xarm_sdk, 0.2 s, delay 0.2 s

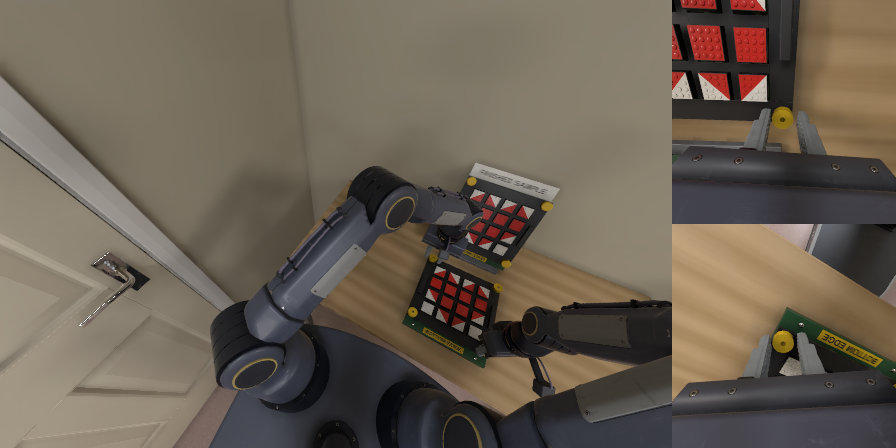R 281 -300 866, 0 0 -100, -40 92 0, 32. L 510 -131 865, -1 0 -100, 20 98 0, 32. Base. Camera 42 25 1546, 56 22 -80, 37 -93 0
right.set_servo_cartesian([281.0, -299.6, 865.7, 180.0, -0.1, -156.5])
right.set_gripper_position(244)
left.set_servo_cartesian([509.8, -131.0, 865.0, -179.9, -0.4, 168.3])
left.set_gripper_position(244)
base.move(0.0, 0.0, 0.0)

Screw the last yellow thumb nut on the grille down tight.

right.set_servo_cartesian([281.1, -299.2, 865.3, 179.8, -0.1, -103.9])
left.set_servo_cartesian([509.4, -131.6, 865.1, -179.9, -0.4, 220.5])
